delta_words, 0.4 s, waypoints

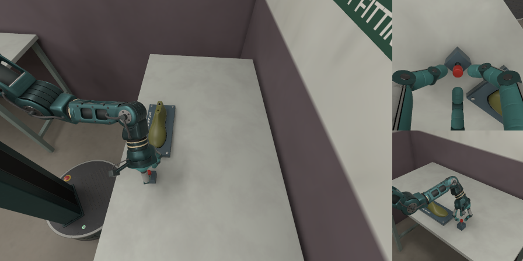R -146 635 260, 0 100 0, -21 0 98, 36, tips 0 -26 152, 22 13 152, -23 13 152. Base. Camera 724, 4 82 57, 100 -4 0

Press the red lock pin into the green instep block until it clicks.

R down 17 tipaway 0 open 1t500499500i500500500m501500500 B500500500
